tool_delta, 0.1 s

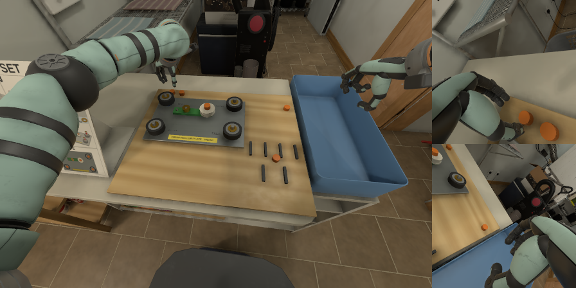R 302 261 296, 0 100 0, -22 0 98, 22, tips 13 16 90, 14 63 91, 5 37 62. L -193 377 558, 0 100 -1, 80 -1 -60, 39, tips 13 -14 104, 17 -65 106, 4 -65 105. Base. Head 7 42. Camera 444, -3 82 57, 100 3 0

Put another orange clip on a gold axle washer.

R500500500500500500499t500500500i500500500m500500500 L500499500501501500501t500500500i500500500m500500500 B500500500
